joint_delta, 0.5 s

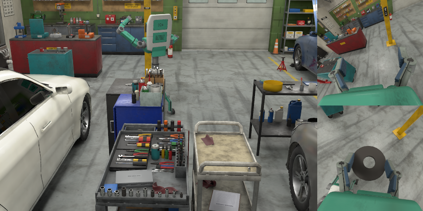R joints 88 54 119 134 66 94 65, 477 -241 676, 70 10 -71, 14 -99 0, 76. L joints 146 46 80 99 -92 -51 -148, 549 198 1015, 89 -38 -26, -44 -88 -19, 116. Torso joints 345. Base. Camera -4856 2942 1643, 80 -50 -33, -53 -85 0

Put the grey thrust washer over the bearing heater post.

R500500500499500500499491 L499499500499500501499500 B551502501
